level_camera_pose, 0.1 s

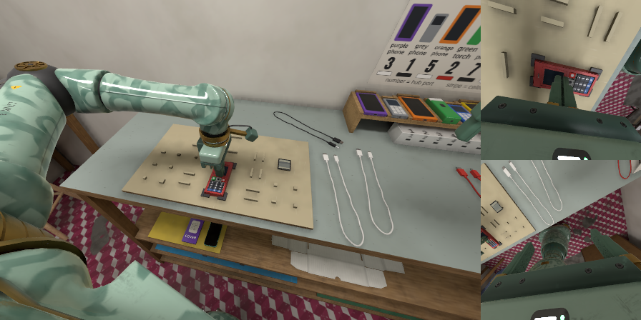R 341 142 157, 0 100 0, 88 0 -47, 110. L -58 402 332, 0 100 0, -21 0 -98, 2. Base. Head 28 47. Camera 439, 0 73 68, 100 0 0
R585535289500600500588500453110 L486601333500600500479500402002 B500500500 E500500

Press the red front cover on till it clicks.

R585536289 L486604333500600500479500402006
